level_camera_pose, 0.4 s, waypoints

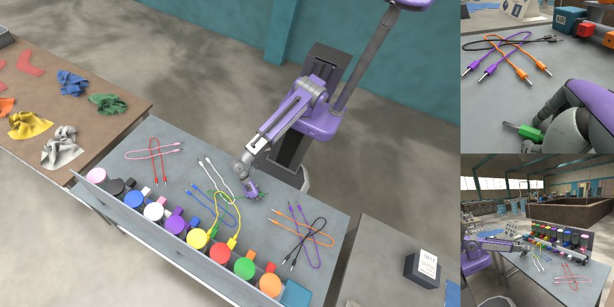R 245 1295 609, 54 82 16, 18 7 -98, 9, tips 15 28 122, 15 67 123, 6 37 87, -8 31 78, -18 32 70. Base. Camera 1309, 5 83 56, 100 -6 0
R561824402554582516518507402009t500500500i500500500m500500500r500500500l500500500 B500500500

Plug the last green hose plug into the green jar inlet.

R561824402554582516518507402001t500507500i501497499l500500501
